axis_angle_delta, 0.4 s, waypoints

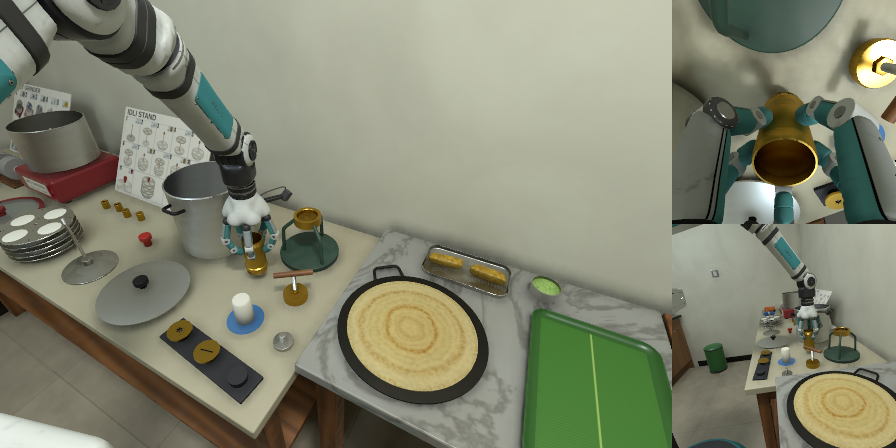R 677 49 858, 0 0 -100, -97 26 0, 46, tips 0 -31 147, 30 -11 147, 18 26 147, -18 24 147, -29 -9 146. Base. Camera 104 -274 1383, 79 16 -59, 20 -98 0

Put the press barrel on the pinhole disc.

position: 1.8 -2.0 9.5; rotation: -0.14 0.17 -0.97 0.5; gripper: 3.0; thumb: 0.0 1.4 -0.6; index: -1.9 0.8 -0.9; middle: -1.0 -1.9 -0.9; ring: 1.2 -1.5 -0.9; little: 1.8 0.6 -0.8
